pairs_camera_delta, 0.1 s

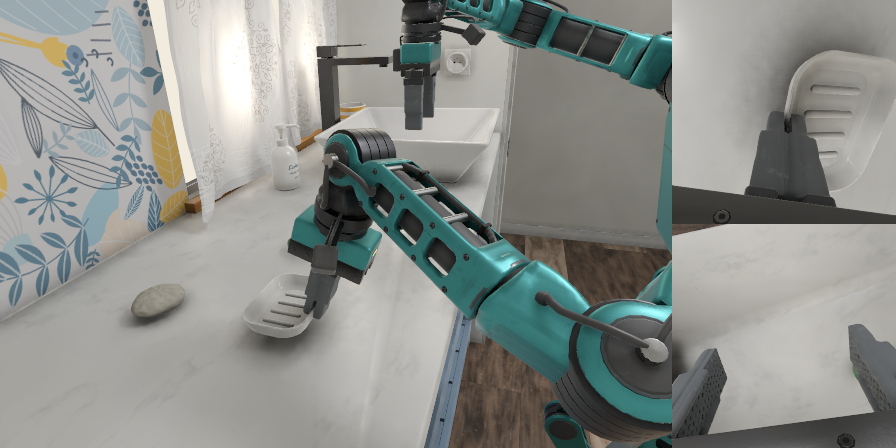R 150 -191 790, 6 91 41, -37 40 -84, 94. L -24 103 575, -24 83 50, -90 -39 22, 3. Camera 371, -6 -91 -41

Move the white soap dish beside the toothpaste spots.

R: position x=+0 y=+0 z=+0 | L: position x=+2 y=-18 z=-4 rotation rx=+0.1 ry=-0.1 rz=+0.2 grip=-3
